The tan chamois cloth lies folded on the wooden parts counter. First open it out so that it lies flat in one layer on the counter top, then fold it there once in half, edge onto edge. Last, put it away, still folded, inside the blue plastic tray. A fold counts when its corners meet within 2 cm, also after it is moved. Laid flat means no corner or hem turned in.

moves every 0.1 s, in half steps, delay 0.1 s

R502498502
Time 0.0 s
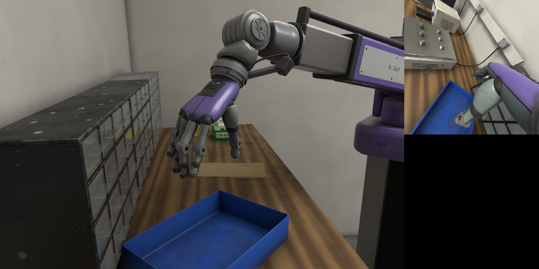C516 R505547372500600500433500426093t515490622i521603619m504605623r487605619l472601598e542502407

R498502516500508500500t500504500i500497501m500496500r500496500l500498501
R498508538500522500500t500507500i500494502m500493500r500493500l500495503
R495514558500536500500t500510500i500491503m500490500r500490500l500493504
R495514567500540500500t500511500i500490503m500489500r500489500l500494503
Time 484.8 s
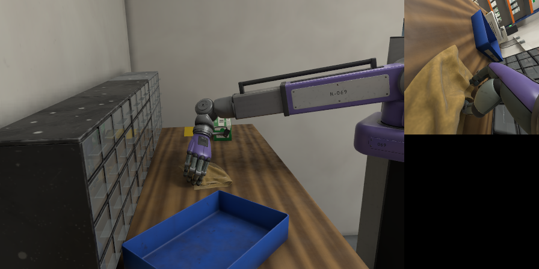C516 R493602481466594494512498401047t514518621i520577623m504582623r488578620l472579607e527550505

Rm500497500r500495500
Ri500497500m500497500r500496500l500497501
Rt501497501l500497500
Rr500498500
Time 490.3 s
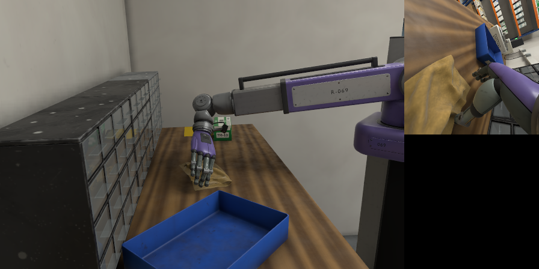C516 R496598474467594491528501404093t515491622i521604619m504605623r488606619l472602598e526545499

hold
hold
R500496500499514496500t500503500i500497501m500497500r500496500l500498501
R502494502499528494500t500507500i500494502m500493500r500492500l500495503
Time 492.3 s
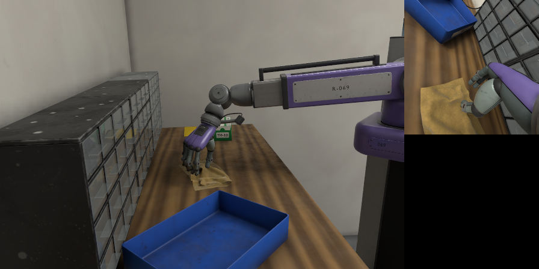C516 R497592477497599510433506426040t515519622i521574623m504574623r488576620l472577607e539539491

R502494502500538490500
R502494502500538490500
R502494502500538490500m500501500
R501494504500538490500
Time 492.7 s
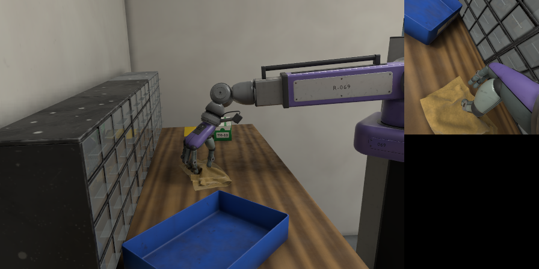C516 R498592478506599510418510443039t515521622i521575623m504575623r488576620l472577607e540537488

R499494504500538490500
R499494504500538490500
R501494504500538490500
R501494504500536492500
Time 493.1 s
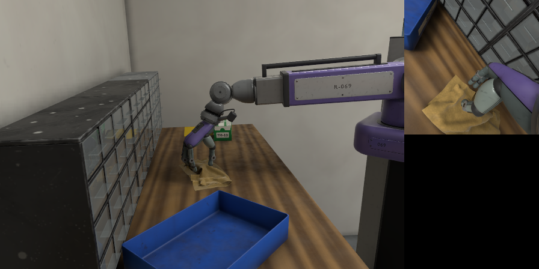C516 R498591479516599506407517469040t515520622i521575623m504575623r488576620l472577607e540535485

R502496502501524494500
hold
R500498500500502500500
hold
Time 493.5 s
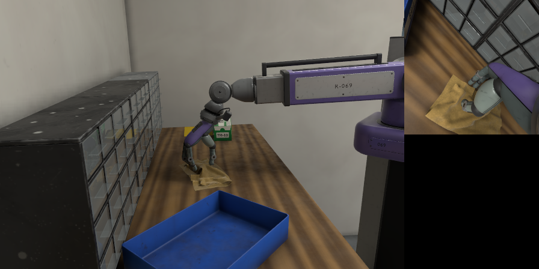C516 R498590479520598504404521482040t515520622i521575623m504575623r488576620l472577607e539534483

hold
R503506497501496506500t500504500i500496500m500497500r500496500l500496500
R504512493499494512500t500505500i500494500m500496500r500495500l500494501
R507516489501492515500t500505500i500494500m500496500r500495500l500496500
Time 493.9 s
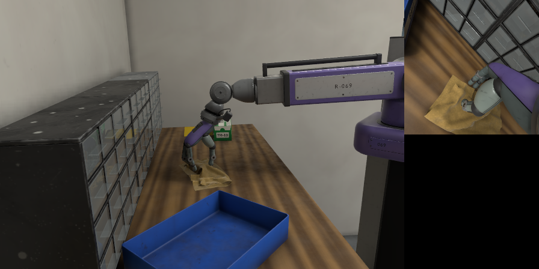C516 R498591479518598504404518481037t515522622i521573623m504574623r488574620l472575607e540534483

R505516489500492516500t500505500i500494500m500496500r500495500l500495500
R504516491500492516500t500504500m500496500r500495500
R504516491498492516500m500496500
R504516491500492516500t500502499i500497499m500499500l500498500
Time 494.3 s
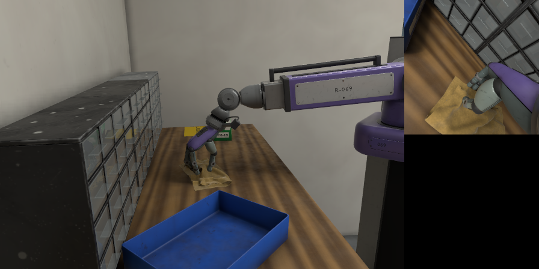C516 R498594477507600505403508476025t516527622i521567623m504569623r488567620l472569608e545539482

R504514493501492515500t500508498i500495499m500499500l500499500
R503508495500496510500t499501500i500501500m500498500
R500502498t500503499i500499500m500499500
R500500500500500502500t500506498i500497499m500498499
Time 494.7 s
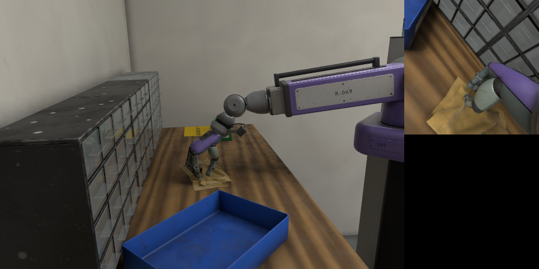C516 R499597476499600505404500472019t515532621i521564623m504567623r488566620l472568608e550542482

R500500500t500498500i500501500m500499500
Rt500496501
R500502498i500504501m500500501
R500508500
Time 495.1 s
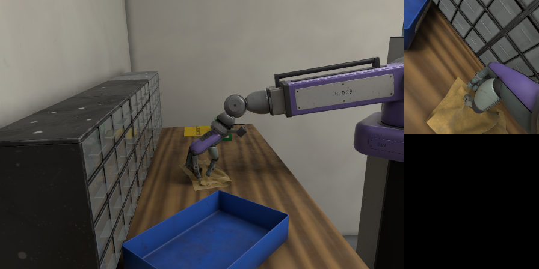C516 R499597476498600505404500472020t515531621i521565623m504566622r488566620l472568608e550543482

R502516500
R502518500
R502516498
R502512500
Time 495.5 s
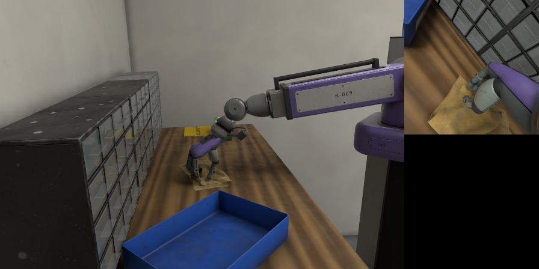C516 R499600476498600505404500472022t515529622i521566623m504566623r488566620l472568608e550545482

R502508500
R502508500
R502506500
hold
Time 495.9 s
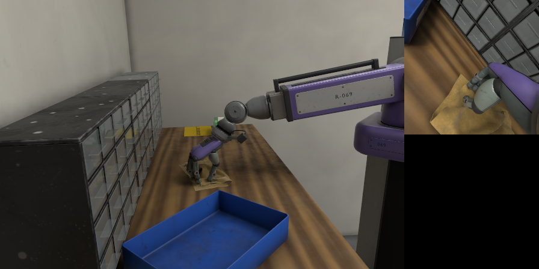C516 R499601476498600505404500472022t515529622i521566623m504566623r488566620l472568608e550547482

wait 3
R500500498500500502500t500503501i500497500m500496500r500496500l500496500
R498500498499500506500t500504501i500495500m500495500r500495500l500494500
R497500497t500505500i500495499m500494500r500495500
R496500499499500504500t500506500i500495499m500494500r500495500l500496500
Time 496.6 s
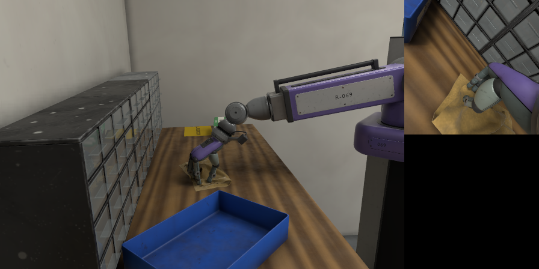C516 R499602476497600505404498472018t515531622i521564623m504563623r488563620l472565608e551547482

R494500499t500505500m500494500r500495500l500496500
R496500499500500502500t500504500i500499500m500494500r500495500l500496500
R496500499500500502500t500505500m500494500r500495500l500496500
R496500499t500506500m500494500r500495500l500496500
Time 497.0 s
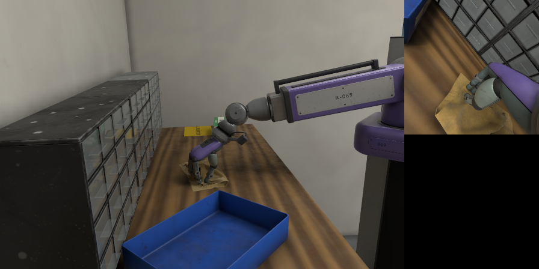C516 R498602476495600504404496472007t515536622i521559622m504556623r488557620l472560608e550548482

R498500500500500502500i500497500m500494500r500495500l500496499
Rt500506499i500496499m500494499r500495500l500495499
Rt500506499i500495499r500495500l500495499
Rt500507499i500496499l501500500
